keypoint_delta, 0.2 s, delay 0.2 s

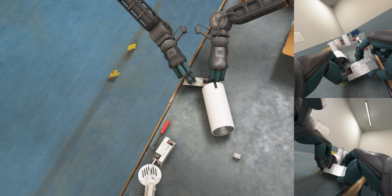R 66 1320 820, 48 63 -61, -1 -69 -72, 34, tips 15 22 124, 24 71 125, 7 71 125, -10 43 56. L 140 1322 803, -14 89 -43, -2 43 90, 4, tips 15 -33 125, 15 -60 126, 6 -44 74, -10 -40 66. Base. Camera 1352, -7 87 49, 100 8 0

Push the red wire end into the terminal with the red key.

R500500500501489490501511511t502529491i498484496m499487496r500499500 L502506500499502505499498497t500500500i499500500m500500500r500500500 B500500500
